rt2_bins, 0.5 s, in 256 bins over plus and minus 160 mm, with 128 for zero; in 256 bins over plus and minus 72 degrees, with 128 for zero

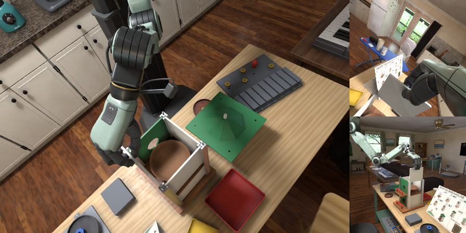R 501 -533 438, 7 -14 -99, -1 -99 14, 0, tips 21 46 147, 29 67 150, 5 64 149, -16 66 145. Base. Camera 770 -559 915, -43 31 -85, 78 60 -18

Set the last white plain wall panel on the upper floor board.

0 128 128 116 128 128 128 255 128 128 128 128 128 128 128 128 128 128 128 128 128 128 128
